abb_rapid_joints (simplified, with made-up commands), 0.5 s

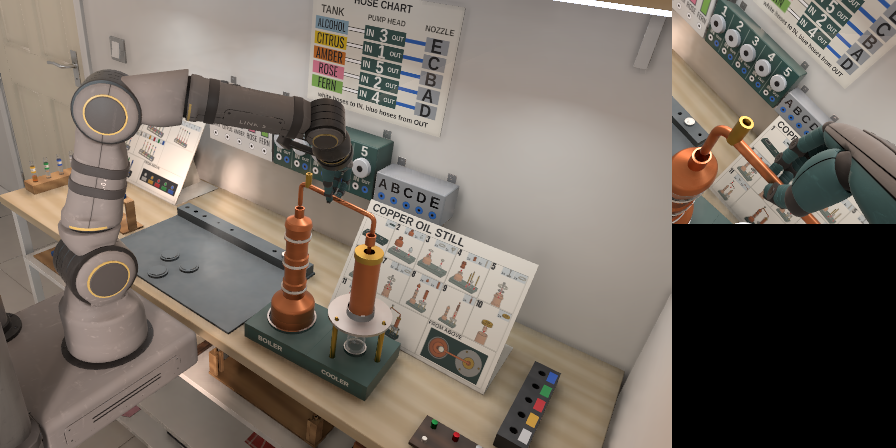R joints 11 4 -30 97 39 60 -58, 449 -181 1148, 2 12 -99, 99 11 3, 6, tips 13 30 104, 20 49 105, 5 48 105. Torso joints 572. Base. Camera -289 -685 1590, 73 48 -49, 59 -80 9
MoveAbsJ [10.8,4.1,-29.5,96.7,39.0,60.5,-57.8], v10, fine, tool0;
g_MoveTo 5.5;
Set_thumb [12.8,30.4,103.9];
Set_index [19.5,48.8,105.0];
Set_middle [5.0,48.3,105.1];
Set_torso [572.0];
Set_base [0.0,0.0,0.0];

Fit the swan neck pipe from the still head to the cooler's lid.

MoveAbsJ [10.9,4.2,-29.5,98.0,39.6,59.4,-58.9], v20, fine, tool0;
g_MoveTo 0.0;
Set_thumb [12.6,40.4,100.6];
Set_index [19.2,44.8,103.8];
Set_middle [5.2,42.4,102.3];
Set_base [0.0,-0.3,0.0];
